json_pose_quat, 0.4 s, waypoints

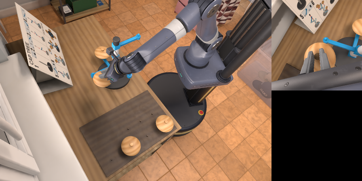R 650 124 211, 54 -32 -77, -51 -86 0, 16. Base. Camera 707 644 1005, -21 -45 -87, -97 20 13
{"arm": {"position": [0.650, 0.124, 0.211], "rotation": [0.090, 0.909, -0.247, 0.323], "gripper": 0.016}, "base": [0.000, 0.000, 0.000]}

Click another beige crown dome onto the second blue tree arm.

{"arm": {"position": [0.683, 0.069, 0.209], "rotation": [0.092, 0.908, -0.247, 0.326], "gripper": 0.008}}
